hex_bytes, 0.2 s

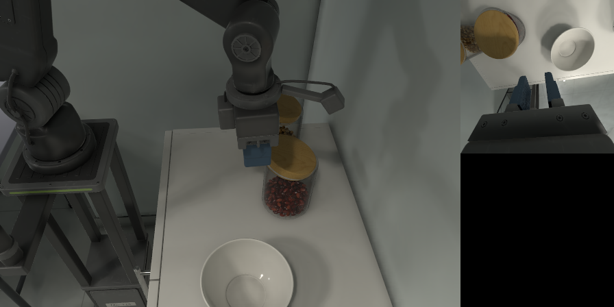R 33 390 382, 7 100 0, 5 0 -100, 29. Camera 636, -1 72 69, 100 1 0

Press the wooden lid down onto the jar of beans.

8936148E57FE842801FFF
